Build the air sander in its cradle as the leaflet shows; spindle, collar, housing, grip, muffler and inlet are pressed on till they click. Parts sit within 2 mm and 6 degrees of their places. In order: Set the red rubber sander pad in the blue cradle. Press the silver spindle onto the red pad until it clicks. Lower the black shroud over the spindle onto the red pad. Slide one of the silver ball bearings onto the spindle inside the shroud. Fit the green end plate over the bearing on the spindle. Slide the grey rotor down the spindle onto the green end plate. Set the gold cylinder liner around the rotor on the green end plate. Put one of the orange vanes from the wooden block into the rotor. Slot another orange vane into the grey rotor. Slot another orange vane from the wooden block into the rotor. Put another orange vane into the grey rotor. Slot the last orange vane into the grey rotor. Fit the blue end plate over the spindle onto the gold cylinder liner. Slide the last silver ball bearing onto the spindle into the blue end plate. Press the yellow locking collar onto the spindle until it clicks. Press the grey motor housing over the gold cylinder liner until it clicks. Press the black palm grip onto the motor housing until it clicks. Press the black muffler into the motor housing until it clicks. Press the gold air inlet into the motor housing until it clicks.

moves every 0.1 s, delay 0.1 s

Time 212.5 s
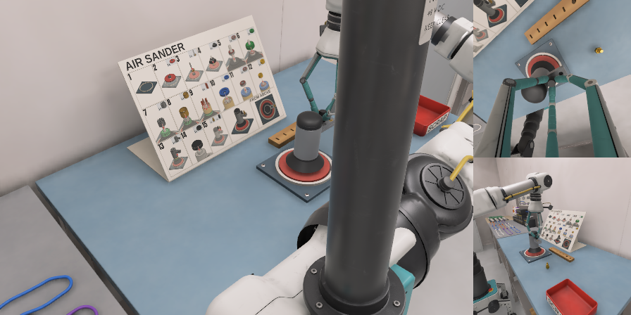C539 R552640465495600494595502468013t500485700i511506699m490506699e623595418

R498499497503500497500
R499498498
hold
hold
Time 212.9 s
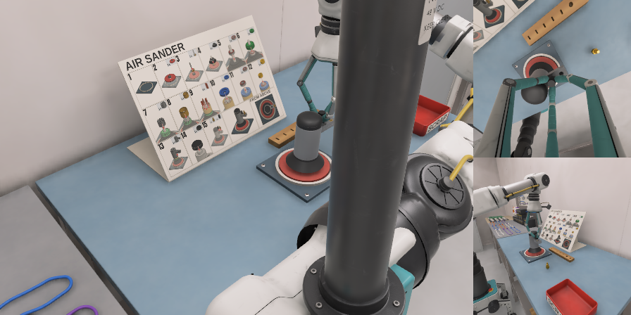C539 R552640465499600497595500468013t500485700i511506699m490506699e622595419

hold
R500501499t500507498i490496497m508495497
R500503498
R500505498
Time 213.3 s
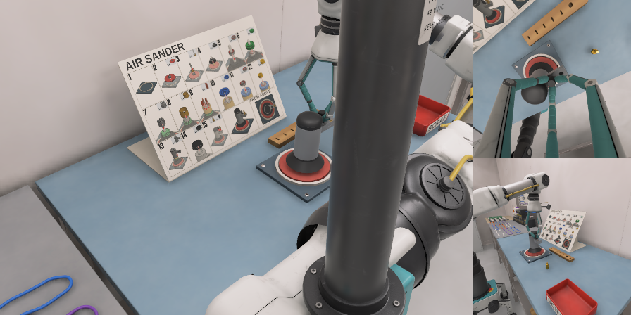C539 R552640465499600498595500468013t500486700i511506699m490506699e622595419

R500505498
R500505498
R500506499
hold
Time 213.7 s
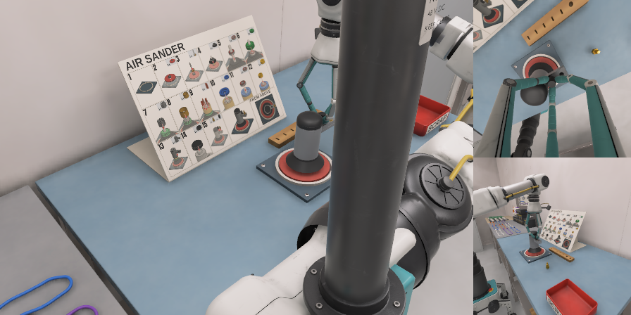C539 R552642465499600498595500468013t500486699i511507699m490507699e623595418

hold
hold
R499504498
R499503498499500500500
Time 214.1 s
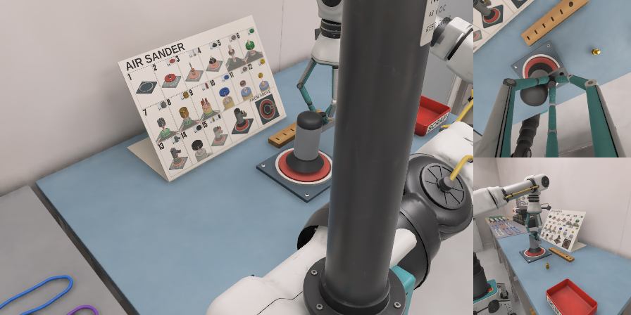C539 R552642465499600498595500468013t500487699i511507699m490507699e623595418

R499499498
R499494498i491493496m508495497
R500494498
hold
hold
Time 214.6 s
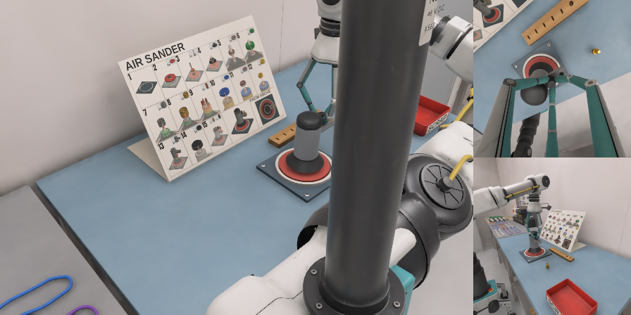C539 R552641465499600497595500468013t500486700i511506699m489506699e622595419

Ri490494497m509496497
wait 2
R499498499t500503499i495497498m505498499
R499499499t500501500i500500499m500500499
Rt500499500i501500500m499500500
Rt500498500i502500500m499501500
R500499498t500497500i502501500m498501500
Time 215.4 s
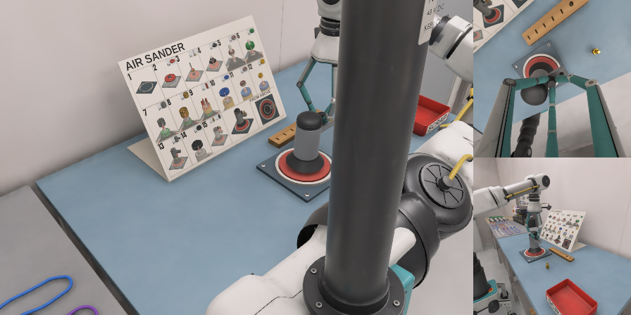C539 R552641465499600497595500468018t500483700i513507700m487508700e622595419

Rt500497500i502501500
hold
Ri502501500m498501500
hold
Rt500501500
R500497499
R500489499
R500480499
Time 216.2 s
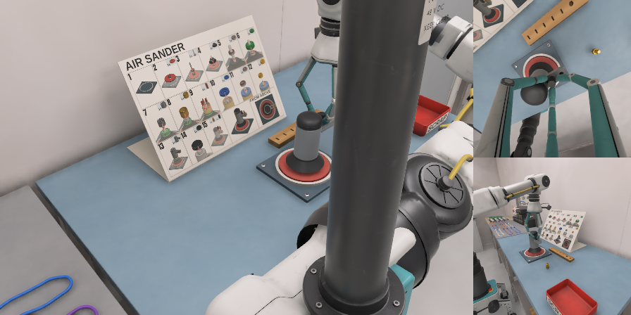C539 R552641465499600497595500468023t500482700i516509700m485509700e622595419

R503474500
R508474503
R520481511
R533492519501500499500
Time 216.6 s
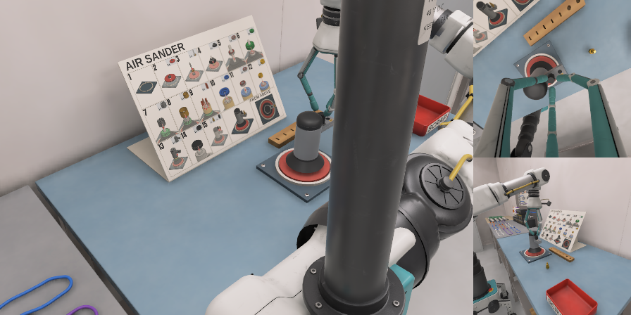C539 R554633467499600497595500468023t500482700i516509700m485509700e621594419

R544506526
R550518529502500499500
R552529530
R550536529
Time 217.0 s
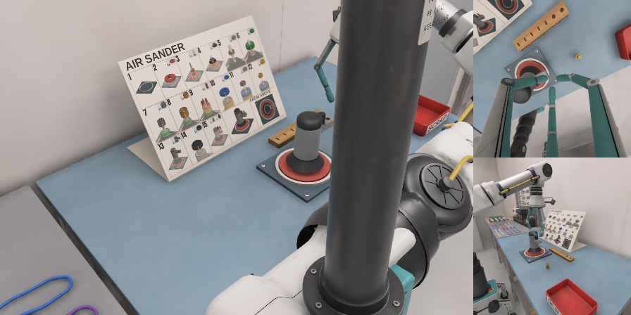C539 R566636475499600498595500468023t500482700i516509700m485509700e625597416

R544542526502500499500
R537544521
R527541515
R518534509
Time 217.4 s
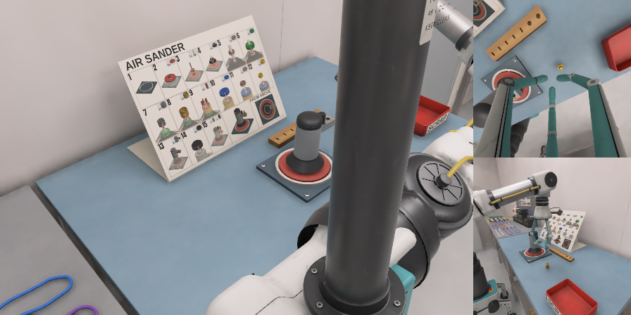C539 R580650484500600499595500468023t500482700i516509700m485509700e629600412

R509525504
R504518500
R501511499
R500507499
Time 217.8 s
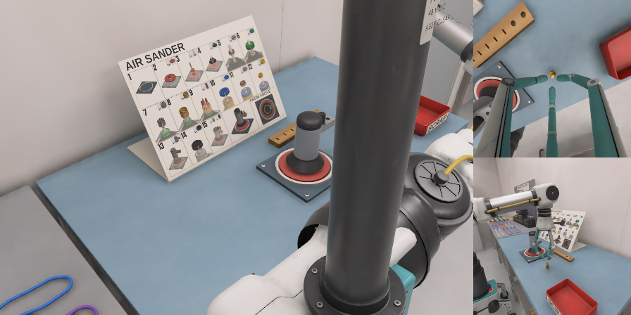C539 R583658486500600499595500468023t500482700i516509700m485509700e630600411

R500504498
R499503498
Re500506500
hold
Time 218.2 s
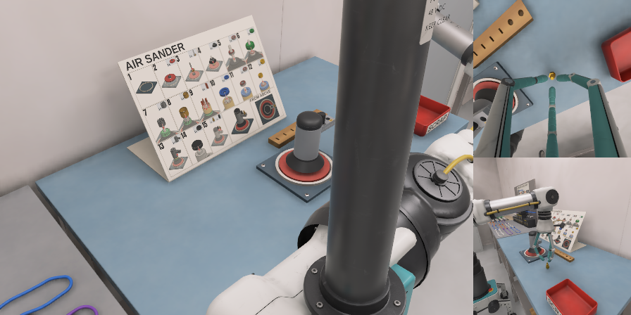C539 R583660486500600499595500468023t500482700i516509700m485509700e630601411

Re499505501
R500498499
hold
hold
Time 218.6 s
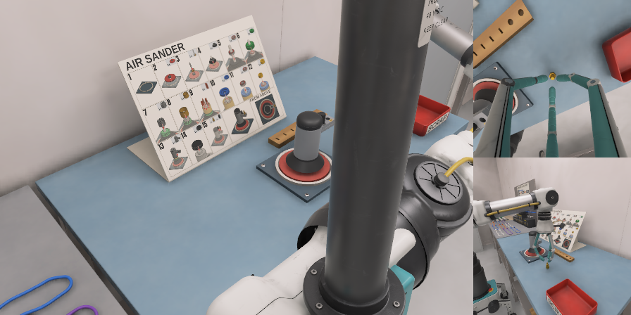C539 R583661486500600500595500468023t500482700i516509700m485509700e630602411

R500498498
hold
R500500498
R500504498
R501510498
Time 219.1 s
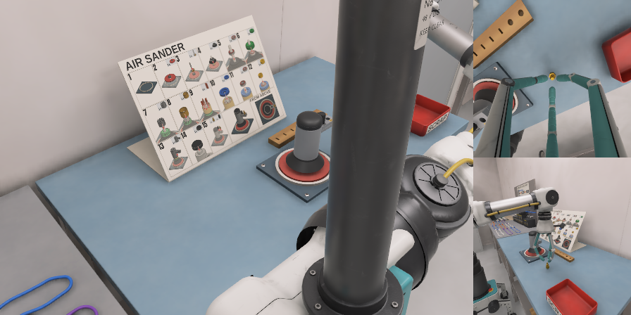C539 R583661486500600500595500468023t500482700i516509700m485509700e630602411

R500515498
R500518498t500504500i497499500m503498500
R500516498t500506500i495497500m504497500
R500512498t500506500m504497500
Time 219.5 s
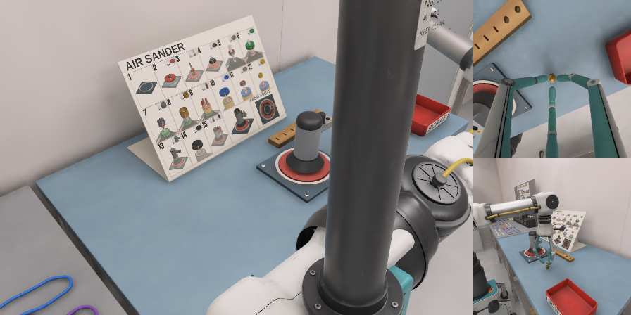C539 R583666486500600500595500468017t500486700i513508700m487508700e631602410

R500507498t500506500i495497500m505497500
Rt500506500i495497500m505498500
Rt500501500i499500500m505497500
Rt500504498i495497498m505497498
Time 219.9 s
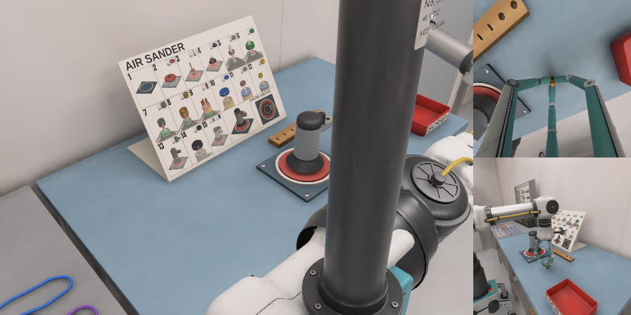C539 R583668486500600500595500468009t500490700i510506700m490506700e631602410

Rt500508496i490494495m509494495
Rm508495496
Rt500505498i493496497m506497497
Rt500504499i494496498
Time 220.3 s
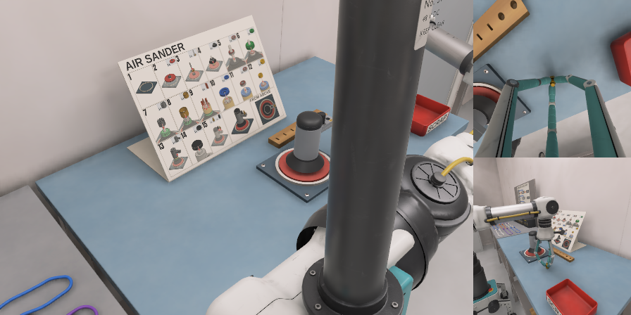C539 R583668486500600500595500468008t500491699i510506699m490505699e631603410

R500497499
R500490499i493496498m507496498
R498479498t500505498
R493462495i492496497
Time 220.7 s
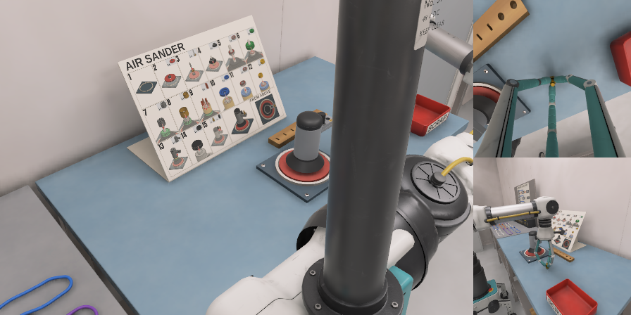C539 R584667486500600499595500468009t500491699i510506700m490506699e631602410

R486448492m507496497
R477441488
R470439484m508496497
R463441481t500506499i492495497
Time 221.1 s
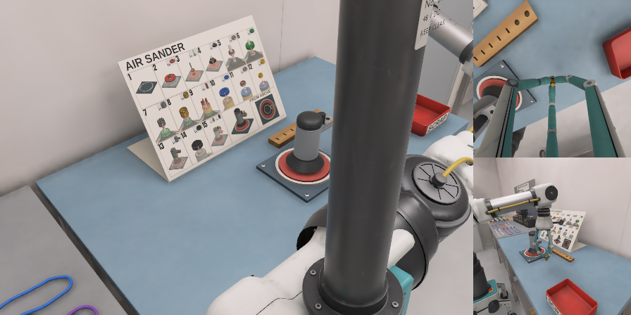C539 R579652484500600500595500468008t500491699i510506700m490506699e629600413

R458445478
R455453477t500506498i491495496
R454461476m508495497
R460476479
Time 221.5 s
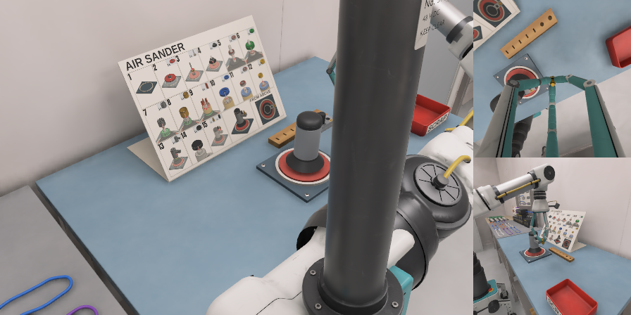C539 R566636477500600500595500468008t500491699i510506699m490506699e623596418

R468489483
R480501488m509495497
R489506493
R496507496
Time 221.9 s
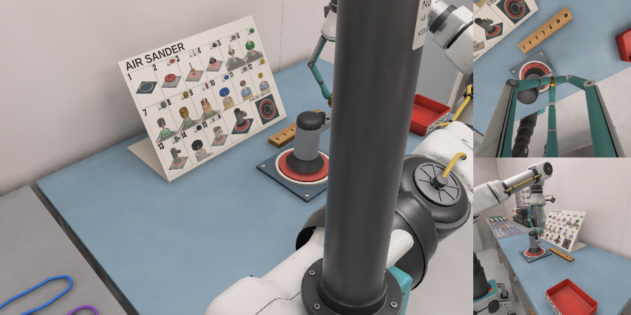C539 R556632472500600500595500468008t500491699i510505699m490505699e620595421

R498506498
R500504498
R500503498
hold
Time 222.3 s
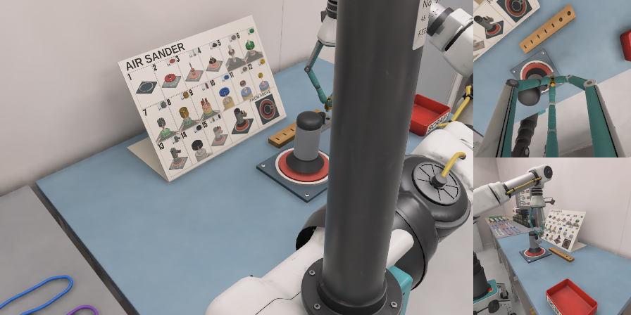C539 R556635472500600500595500468008t500491699i510505699m490505699e620595420

hold
hold
hold
R501500498497500503500
R503502497494500505500
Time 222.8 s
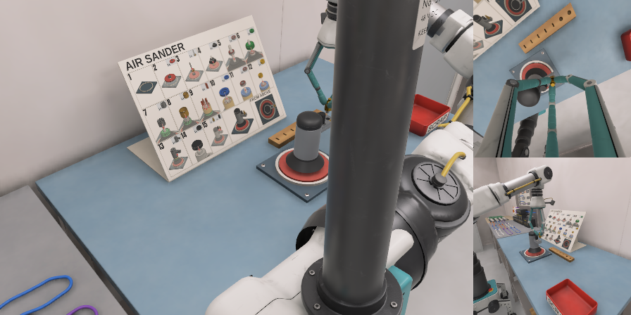C539 R556635472500600499595500468008t500491699i510505699m490505699e621595420

R504504496491500507500
R504506496490500507500
R503506497493500506500
R502505497
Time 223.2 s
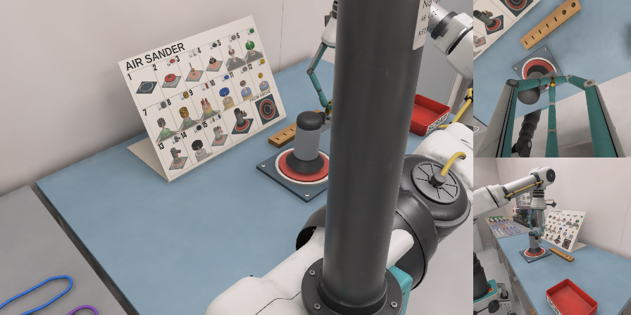C539 R556637471493599490595503468008t500491699i510505699m490505699e622596419

R502503498
hold
R500501499501500499500
R499500499502500497500
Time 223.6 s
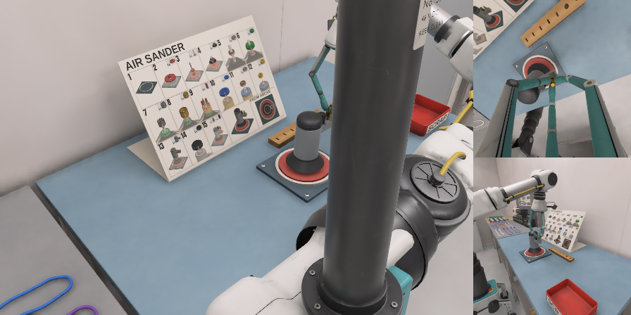C539 R557638470491599488594505468008t500491699i510505699m490505699e622597419

R497500497504500494500
R495500495506500492500
R495500494508500491500
R495499494507500492500
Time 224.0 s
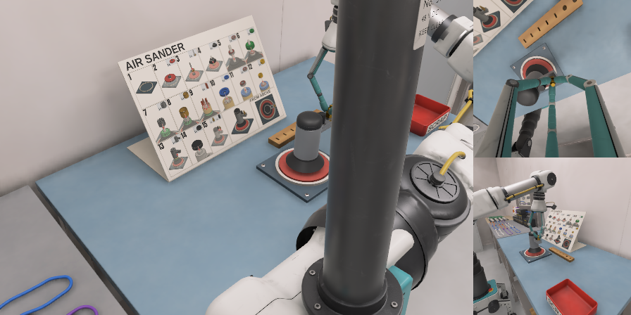C539 R557639470497600492595500468008t500491699i510505699m490505699e621596420

R497499495505500495500i490496496m509495496
hold
R499499498501500499500
hold
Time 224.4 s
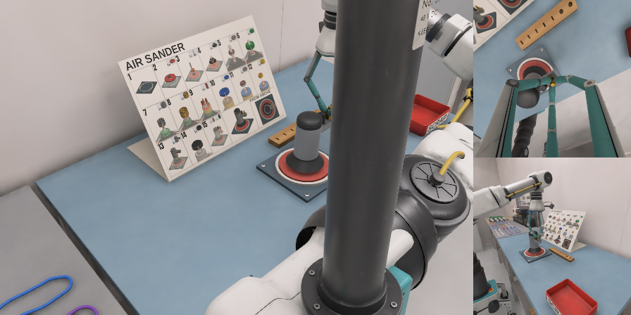C539 R556639470503600498595497468008t500491699i509506699m490505699e621596420

hold
R500500498
R500502498
R500504498
